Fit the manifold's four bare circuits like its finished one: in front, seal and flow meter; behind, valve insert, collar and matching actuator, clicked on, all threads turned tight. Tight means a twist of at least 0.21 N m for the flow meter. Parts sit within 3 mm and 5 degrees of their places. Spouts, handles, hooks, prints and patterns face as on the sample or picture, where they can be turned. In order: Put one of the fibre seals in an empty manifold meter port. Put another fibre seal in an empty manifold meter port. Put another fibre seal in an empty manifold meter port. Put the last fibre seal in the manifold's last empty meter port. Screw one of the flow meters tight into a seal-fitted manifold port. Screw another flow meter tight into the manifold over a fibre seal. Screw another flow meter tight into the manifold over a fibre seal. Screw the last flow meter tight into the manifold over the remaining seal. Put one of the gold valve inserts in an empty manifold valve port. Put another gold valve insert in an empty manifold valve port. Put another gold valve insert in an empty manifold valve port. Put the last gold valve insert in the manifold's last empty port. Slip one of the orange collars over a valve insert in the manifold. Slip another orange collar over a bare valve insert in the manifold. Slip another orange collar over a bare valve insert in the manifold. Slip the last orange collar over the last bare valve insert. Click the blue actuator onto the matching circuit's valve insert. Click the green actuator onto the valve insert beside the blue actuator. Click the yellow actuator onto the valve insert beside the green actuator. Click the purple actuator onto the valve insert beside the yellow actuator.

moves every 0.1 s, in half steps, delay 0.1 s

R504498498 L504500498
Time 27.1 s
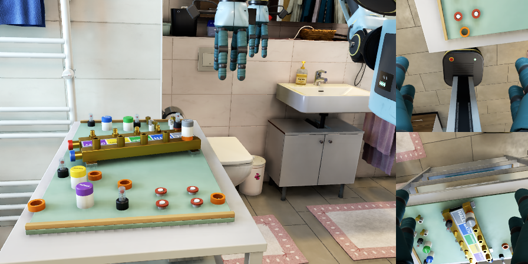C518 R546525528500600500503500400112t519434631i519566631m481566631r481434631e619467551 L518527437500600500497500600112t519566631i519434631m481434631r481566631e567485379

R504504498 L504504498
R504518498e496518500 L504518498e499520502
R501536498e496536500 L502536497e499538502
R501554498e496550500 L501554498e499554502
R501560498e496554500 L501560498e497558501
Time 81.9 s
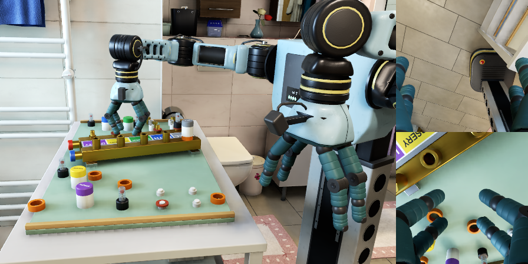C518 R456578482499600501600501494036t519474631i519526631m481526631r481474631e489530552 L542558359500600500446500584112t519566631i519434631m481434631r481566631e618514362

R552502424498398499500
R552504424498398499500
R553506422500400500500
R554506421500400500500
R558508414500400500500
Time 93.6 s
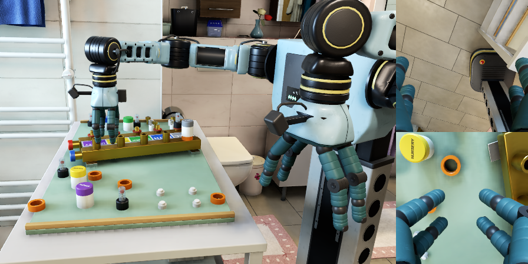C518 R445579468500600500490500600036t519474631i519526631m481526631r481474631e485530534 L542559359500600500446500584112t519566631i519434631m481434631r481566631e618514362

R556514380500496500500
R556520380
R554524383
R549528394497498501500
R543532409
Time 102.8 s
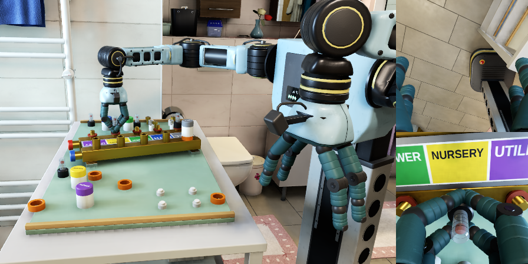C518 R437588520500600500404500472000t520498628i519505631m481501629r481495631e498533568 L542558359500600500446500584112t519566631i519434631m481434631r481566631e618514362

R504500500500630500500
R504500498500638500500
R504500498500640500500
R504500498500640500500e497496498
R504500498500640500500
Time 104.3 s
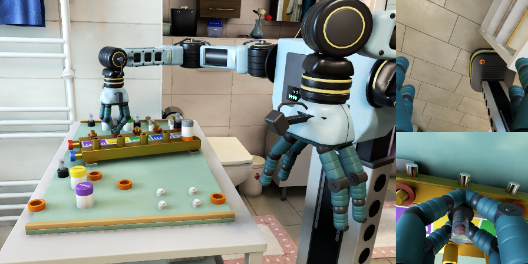C518 R438589520500600500588500547000t520498627i519505632m481500628r481493632e498534568 L542558359500600500446500584112t519566631i519434631m481434631r481566631e618513362

R498500499500640500500m500457446
R500500500500640500500
R499500502500642500500
R499500502500642500500
R499500502500642500500
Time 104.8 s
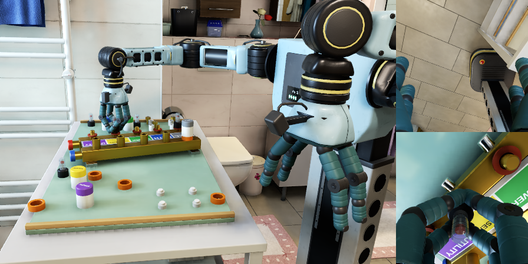C518 R438589520500600500587500450000t520498627i519505632m481500628r481493632e498533568 L542559359500600500446500584112t519566631i519434631m481434631r481566631e618514362

R499500502500640500500e497496498
R501500503500640500500
R501500503500640500500
R501500503500642500500
R501500503500630500500
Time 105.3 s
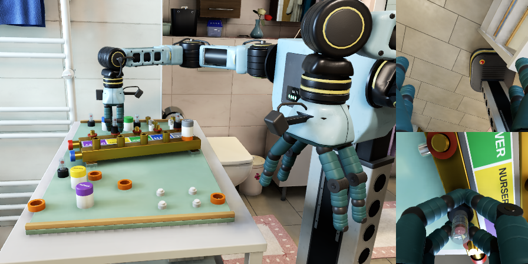C518 R437589520500600500505500400000t520498627i519505631m481500628r481493632e497533568 L542559359500600500446500584112t519566631i519434631m481434631r481566631e618513362

R502500504500610500500
R503500502500578500500
R503500502500544500500
hold
hold
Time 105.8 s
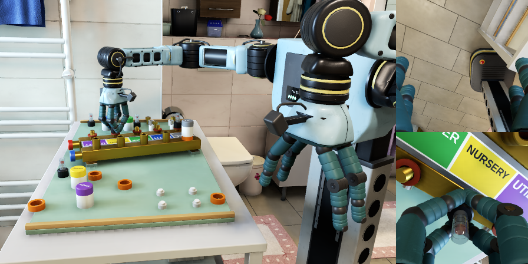C518 R437589520500600500445500417000t520498627i519505632m481500628r481493632e497534568 L542559359500600500446500584112t519566631i519434631m481434631r481566631e618513362

hold
hold
Rt498532472i500452439m500458448r500550437
R503500502500494500500t498524482i500458458m500465465r500544456
R503500502500476500500t499504497i500482487m500489492r500520486
R503500502500450500500t499489503i500506499m500512503r500495498
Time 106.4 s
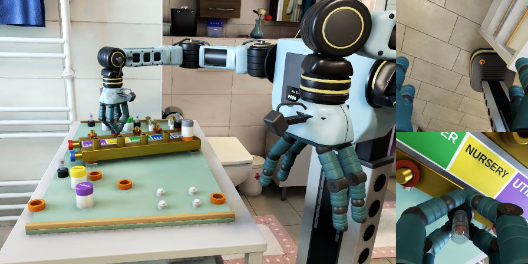C518 R437589520500600500445500417000t520498627i519506632m481500628r481493632e498534568 L542559359500600500446500584112t519566631i519434631m481434631r481566631e618513362

R503500502500414500500t499487504i500509500m500515504r500493499
R503498502500386500500t499487504m500515504e498496499
R503496499499366502500t499491502i500509501m500513503r500492501
R503498499500360500500t499497500m500509501r500497500
R503498499500358500500t499500500i500501500m500502500
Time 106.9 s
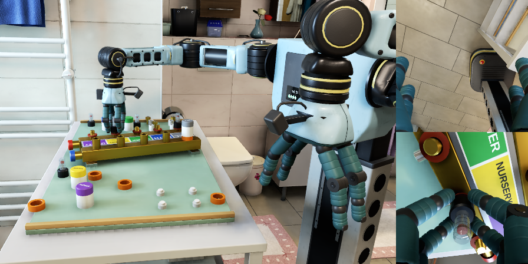C518 R437589520500600500511500401015t519484631i519515631m481516631r481485631e498533568 L542558359500600500446500584112t519566631i519434631m481434631r481566631e618513362

R502498501500356500500m500499500
R502498501500356500500m500497500
R502498501500356500500
R503498499499356502500
R503498499499356502500e498494499 Le499500502
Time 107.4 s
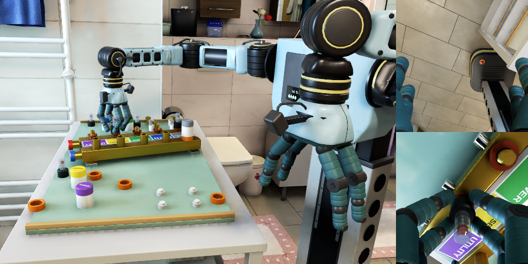C518 R437589520500600500591500459014t518485631i519515631m481516631r481485631e498534568 L542558359500600500446500584112t519566631i519434631m481434631r481566631e618513362

R503498499499356502500
R502498501502358501500
R502498501502358501500
R502498501500356500500
R502498501500356500500
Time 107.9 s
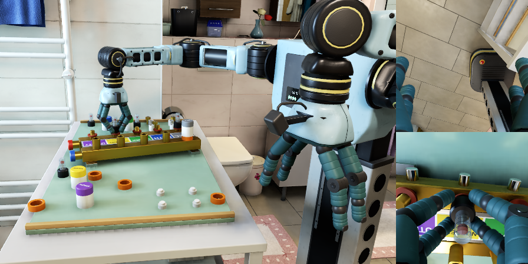C518 R437589520500600500582500558014t518485631i519515631m481515631r481485631e498533568 L542558359500600500446500584112t519566631i519434631m481434631r481566631e618513362

R502498501500356500500
R503500499499356502500
R503500499499356502500
R502498501500356500500e498496499
R502498501500358500500 Le497506498
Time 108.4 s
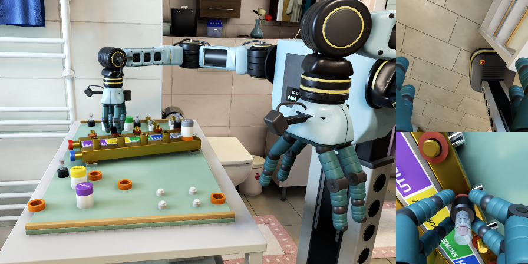C518 R437589520500600500491500600014t518485631i519515631m481515631r481485631e498534568 L542558359500600500446500584112t519566631i519434631m481434631r481566631e618513362

R502498501500358500500
R502500501500356500500
R502498501500356500500
R503498502500356500500
R503498499500356500500
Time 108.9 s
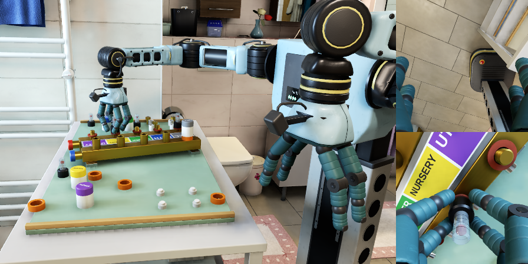C518 R437589520500600500410500543014t518485631i519515631m481515631r481485631e498533568 L542558359500600500446500584112t519566631i519434631m481434631r481566631e618514362

R503498499500360500500e498496499
R503498499500374500500
R502498501500394500500
R502500501500430500500
R502500501500462500500
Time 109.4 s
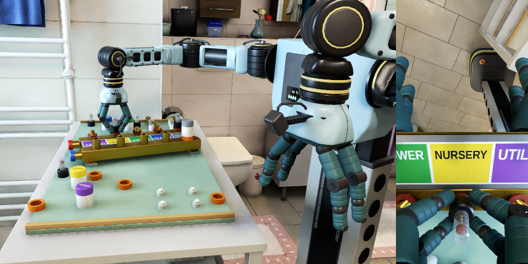C518 R437589520500600500410500456014t518485631i519515631m481515631r481485631e498533568 L542558359500600500446500584112t519566631i519434631m481434631r481566631e618514362

hold
hold
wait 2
Rt500505500i500495500m500494500r500505500
hold
R504496500500502500500t500505500i500495500m500494500
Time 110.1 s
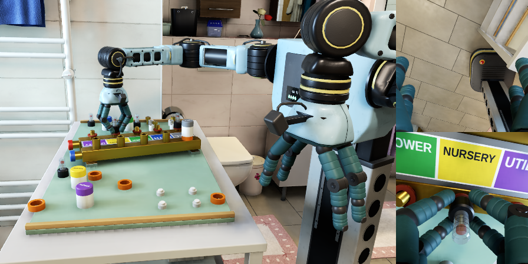C518 R437589520500600500416500446013t518486631i519515631m481514631r481486631e498533568 L542558359500600500446500584112t519566631i519434631m481434631r481566631e618514362

R504496500500506500500t501500500i500495500m500494500r500505500
R502498501500524500500t500499500i500495500m500499499r500505500
R502498501500548500500i500495500r500505500
R503498499499584502500t500509497i500489495m500485494r500512495
R503498499499612502500t500524487i500469478m500465477r500531478
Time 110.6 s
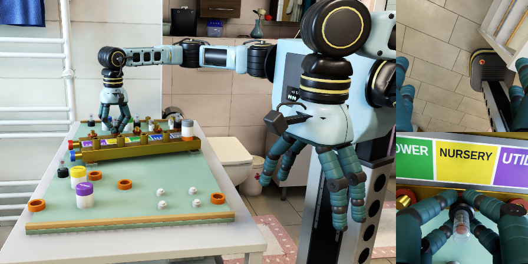C518 R437589520500600500410500457004t519488631i519508631m481510632r481492631e498533568 L542558359500600500446500584112t519566631i519434631m481434631r481566631e618514362

R502498501500632500500t500535474i500456455m500453454r500544455
R504496500500640500500t500535469i500456445m500454443r500544445
R504496500500644500500t499533471e497496498
R503496499499644502500
R503496499499644502500
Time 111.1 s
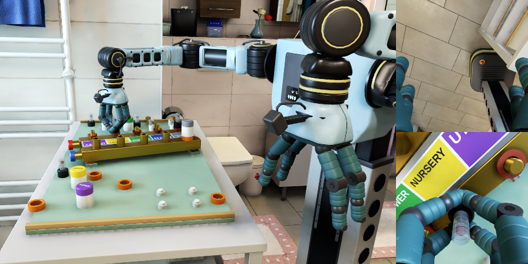C518 R437589521500600500410500544000t520497627i519502629m481503629r481497629e498534568 L541558359500600500446500584112t519566631i519434631m481434631r481566631e618514362

R503496499500644500500
R503496499500644500500r500543446
R503496499500644500500i500456444
R503496499500644500500
R503496499500644500500e497496498
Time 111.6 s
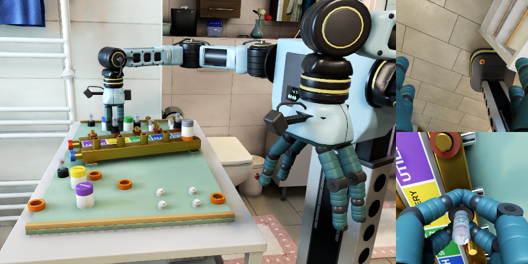C518 R437589521500600500492500600000t520497627i519503630m481503630r481498629e498533568 L542558359500600500446500584112t519566631i519434631m481434631r481566631e618514362

R501496498500644500500
R501496498499644502500
R503496499500644500500
R502496501500644500500
R502496501500644500500i500454443r500543447
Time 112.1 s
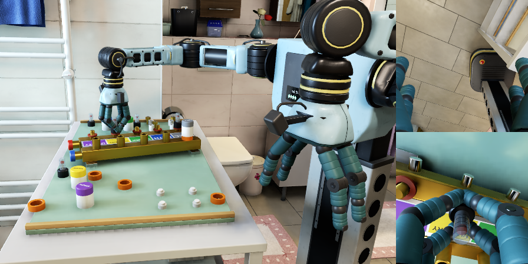C518 R437589520500600500582500557000t520497627i519504630m481504630r481498628e498533568 L542558359500600500446500584112t519566631i519434631m481434631r481566631e618514362

R502496501500644500500m500454442
R502496501500644500500
R502496501500644500500e497496498
R503496499500646500500m500453441r500542448
R503496499500646500500r500542449
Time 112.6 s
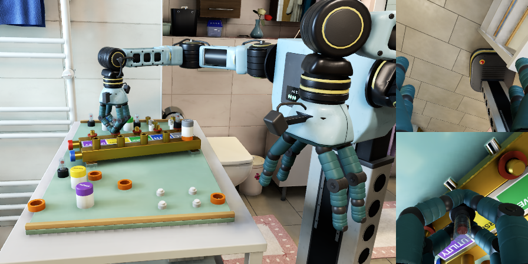C518 R437589520500600500591500458000t520497627i519505630m481505631r481499628e498534568 L542559359500600500446500584112t519566631i519434631m481434631r481566631e618514362

R503496499500644500500
R503496499500644500500
R503498499499644502500
R503498499499642502500m500452440
R503496499500628500500e498496499
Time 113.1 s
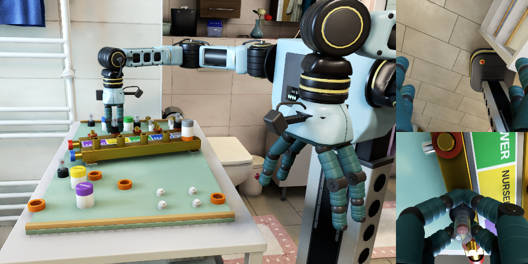C518 R437589521500600500509500400000t520497627i519505630m481505631r481499628e498534568 L542558359500600500446500584112t519566631i519434631m481434631r481566631e618514362

R503496499500608500500m500452439
R503496499500570500500
R503496499500536500500
hold
hold
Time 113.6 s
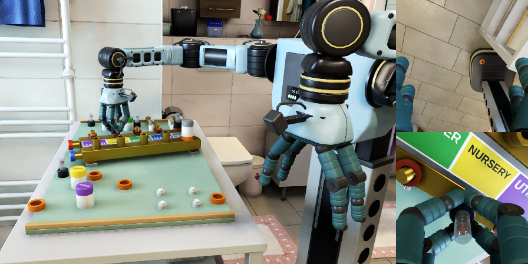C518 R437589521500600500444500417000t520497627i519505630m481506632r481499628e498533568 L542558359500600500446500584112t519566631i519434631m481434631r481566631e618514362

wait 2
Rt498529477i500456450m500453446r500540456
R503496499500494500500t499515490i500470476m500467473r500525480
R503496499500476500500t499496501i500498496m500496495r500498499
R503496499502452501500t499487504i500511501m500510500r500485504
R503496499501416503500
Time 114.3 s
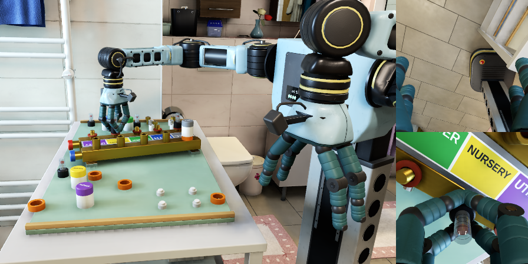C518 R437589521500600500446500416000t520497627i519505630m481506631r481498627e498533568 L542558359500600500446500584112t519566631i519434631m481434631r481566631e618514362

R504496500499386502500t499488504i500512503m500512502r500486504
R503498502500368500500t499495502i500508502m500506501r500491502
R502500501500360500500t499499501i500503501m500502501r500497501
R500500500502358501500i500500499r500501500
R503498499502356501500i500499500m500499500
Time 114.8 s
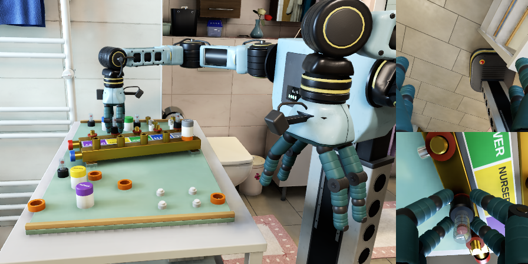C518 R437589520500600500521500402017t519484632i519516631m481516631r481483631e498534568 L542558359500600500446500584112t519566631i519434631m481434631r481566631e618514362

R503498499502356501500e497496498
R503498499500356500500
R502498501500356500500
R502500501500356500500
R502498501500356500500
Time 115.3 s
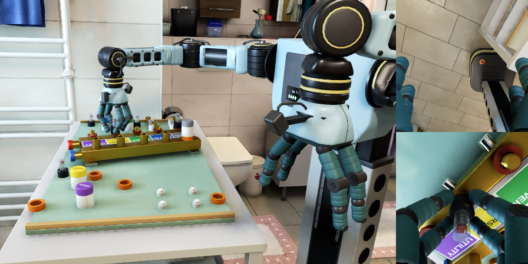C518 R437589520500600500595500468015t518484632i519516631m481515631r481485631e498533568 L542558359500600500446500584112t519566631i519434631m481434631r481566631e618514362

R502498501500356500500
R503498499500356500500
R503498499499356502500
R503498499499358502500e500494500 Le497502501
R502498501499358502500
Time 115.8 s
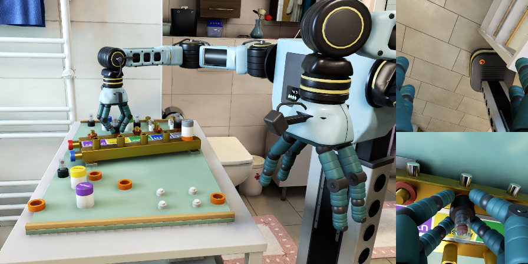C518 R437589520500600500575500566015t518484632i519516631m481515631r481485631e498534568 L542558359500600500446500584112t519566631i519434631m481434631r481566631e618514362

R502498501499356502500
R503500502500356500500
R503498502502356501500
R502498501502356501500
R502498501500356500500
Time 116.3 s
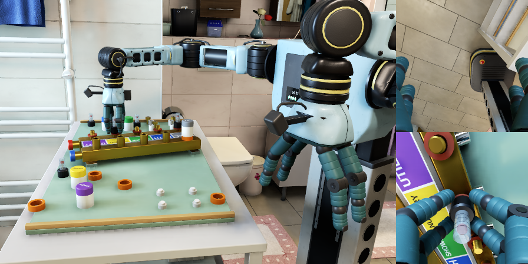C518 R437589520500600500482500598015t518484632i519516631m481515631r481485631e498533568 L542558359500600500446500584112t519566631i519434631m481434631r481566631e618514362

R503500499500356500500
R503500499500356500500
R502498501500356500500e497496498
R502498501500356500500
R502498501500360500500
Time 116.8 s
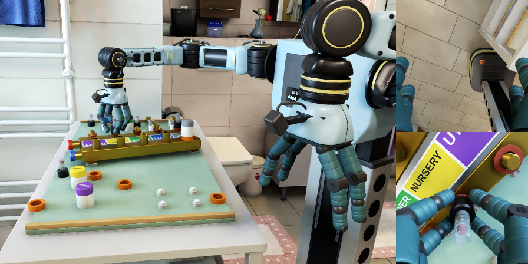C518 R437589520500600500406500534015t518484632i519516631m481515631r481485631e498534568 L542558359500600500446500584112t519566631i519434631m481434631r481566631e618514362

R502500501500374500500
R502498501500394500500
R502498501500430500500
R503498499500462500500
hold
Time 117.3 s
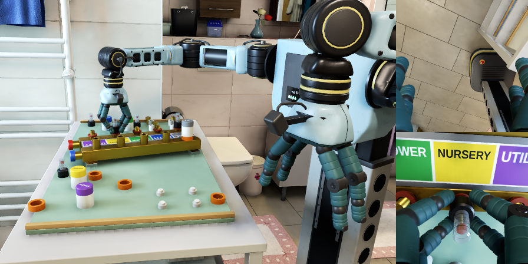C518 R437589520500600500412500452015t518484632i519516631m481515631r481485631e498533568 L542559359500600500446500584112t519566631i519434631m481434631r481566631e618514362

hold
hold
hold
Rt500506500i500494500m500494500r500506500
hold
R502498501500502500500t500506500i500494500m500494500r500506500
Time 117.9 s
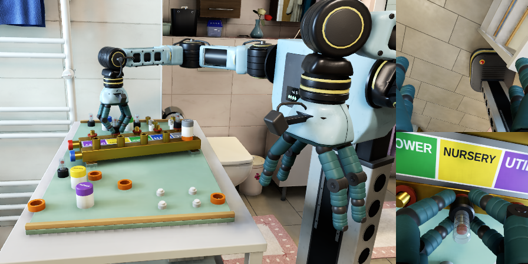C518 R437589520500600500415500447010t518487632i519513632m481513631r481487631e498533568 L542558359500600500446500584112t519566631i519434631m481434631r481566631e618514362

R502498501500506500500t500506500i500494500r500506500
R502498501500524500500t500501499i500494499m500500499r500506499
R502500501500548500500t500510495i500487494m500486494r500513494
R502500501500582500500t500525484i500466474m500463474r500535474
R502498501500612500500t500536471i500454450m500452451r500546450
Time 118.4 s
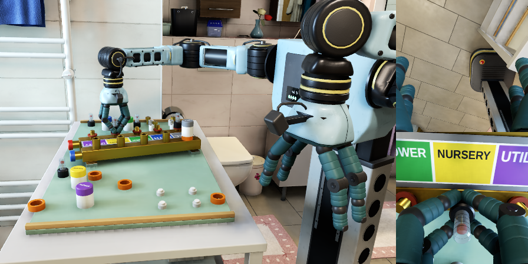C518 R437589520500600500408500462000t518493630i519506631m481507630r481494631e498533568 L542558359500600500446500584112t519566631i519434631m481434631r481566631e618514362

R502496501499632502500t500534469i500455445m500456446r500544445e498494499 Le497500501
R503496499499640502500t499533470m500457447
R503496499500644500500
R503496499500644500500t498531473i500455444
R503496499500644500500r500544445
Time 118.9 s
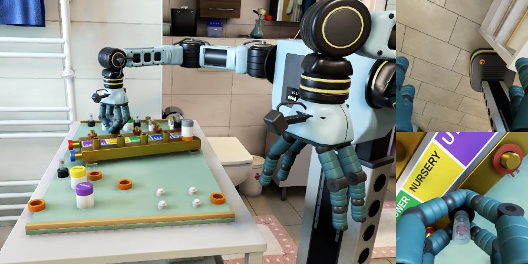C518 R437589521500600500415500553000t520500626i519504630m481502628r481497629e498533568 L542558359500600500446500584112t519566631i519434631m481434631r481566631e618514362

R503496499500644500500
R503496499500644500500
R503496499500644500500i500454443
R502496501500644500500
R502496501500644500500i500454442e497496498
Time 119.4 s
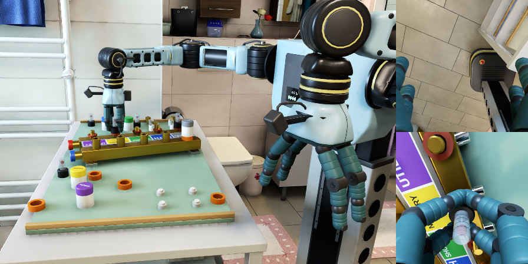C518 R437589520500600500503500600000t520499626i519505631m481502628r481497629e498534568 L542558359500600500446500584112t519566631i519434631m481434631r481566631e618514362

R502496501500644500500
R502496501500644500500
R502496501500644500500m500457448
R502496501500644500500
R502496501500644500500
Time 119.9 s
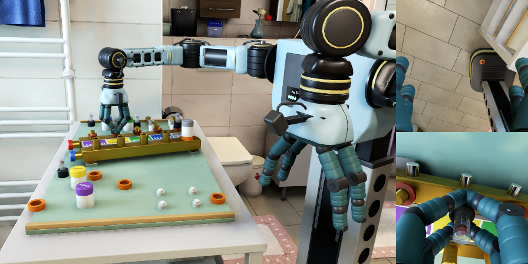C518 R437589520500600500588500548000t520500626i519506631m481502628r481496630e498533568 L542558359500600500446500584112t519566631i519434631m481434631r481566631e618514362

R502496501500644500500i500453441
R502496501500644500500e496496495
R502496501498644499500r500545444
R502496501498644499500
R502496501498644499500r500545443
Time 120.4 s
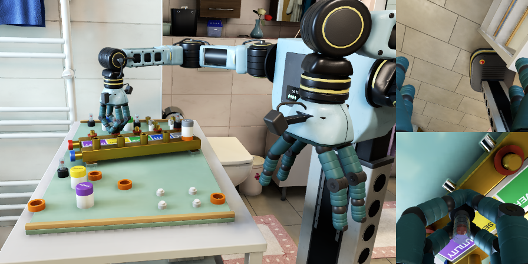C518 R437589520500600500586500449000t520500626i519506631m481502628r481496630e498533568 L542558359500600500446500584112t519566631i519434631m481434631r481566631e618513362

R502496501500644500500
R502496501500644500500m500458449
R502496501500644500500
R503496502498642499500
R503496502498628499500e498494496 Le496500502
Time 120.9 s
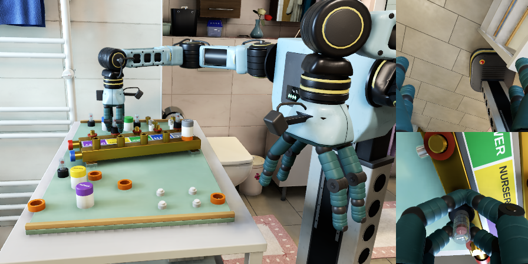C518 R437589520500600500500500400000t520500626i519506631m481501627r481495631e498534568 L542559359500600500446500584112t519566631i519434631m481434631r481566631e618513362

R503496502500608500500m500459450r500546442
R503496502500572500500
hold
hold
Rr500547441
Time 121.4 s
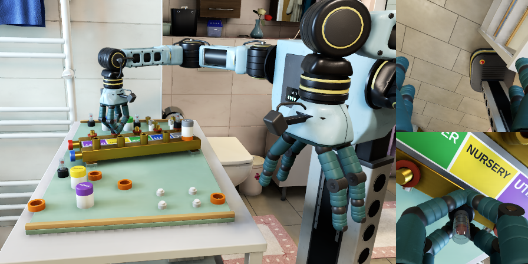C518 R437589520500600500444500417000t520500626i519506631m481500627r481494631e498533568 L542559359500600500446500584112t519566631i519434631m481434631r481566631e618513362

hold
Rm500459451
Rt498527477i500454448m500461457r500546447
R504496500500498500500t499513492i500469475m500476482r500532474
R504496500500486500500t499493502i500496495m500503500r500504495
R504496500500464500500t499486505i500508500m500515504r500492499
R504496500500432500500t499486505i500509501m500514504
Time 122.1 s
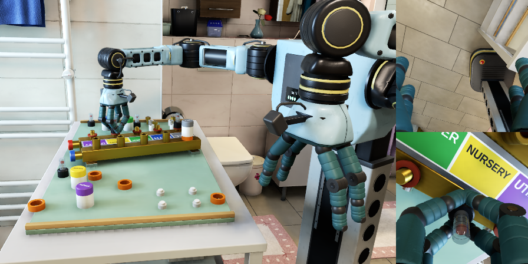C518 R437590520500600500446500416000t520498627i519506630m481502627r481494630e498533568 L541559359500600500446500584112t519566631i519434631m481434631r481566631e618513362

R504496500499400502500t499488504i500510502m500514504r500490502
R503498499500376500500t499495501i500507501m500510502
R500500500500362500500t499499500i500503500m500505501r500498500
R500498500500358500500i500501500m500501500
R502498501499356502500i500499500m500498500
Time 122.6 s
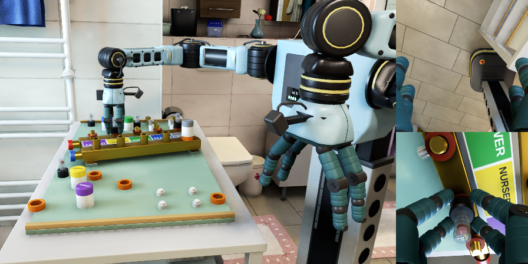C518 R437589520500600500521500402016t519484631i519516631m481518631r481485631e498533568 L542559359500600500446500584112t519566631i519434631m481434631r481566631e618513362

R504498500499356502500
R503500499501356503500e498498499
R502498501502356501500m500499500 Le497506498
R502498501502356501500
R502498501500356500500
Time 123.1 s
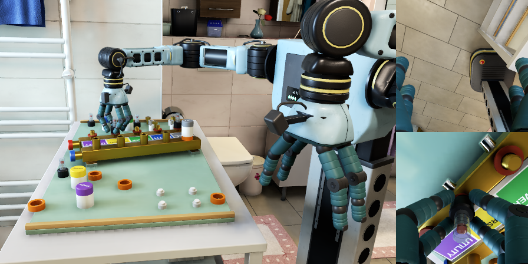C518 R437589520500600500595500469015t518485631i519515631m481516631r481485631e498533568 L542558359500600500446500584112t519566631i519434631m481434631r481566631e618513362

R503500499500356500500
R502500501500356500500
R502498501499356502500e497496498
R502498501499358502500
R503498499499358502500
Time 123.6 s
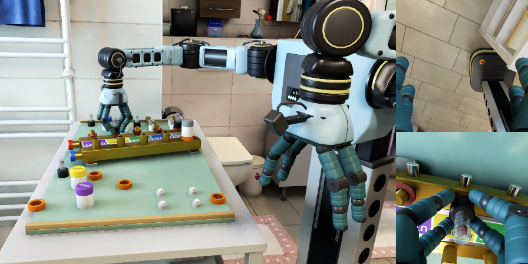C518 R437589520500600500575500566015t518485631i519515631m481515631r481485631e498534568 L542558359500600500446500584112t519566631i519434631m481434631r481566631e618514362

R503498499500356500500
R502498501500356500500
R502498501500356500500
R502498501499356502500
R503498499499356502500
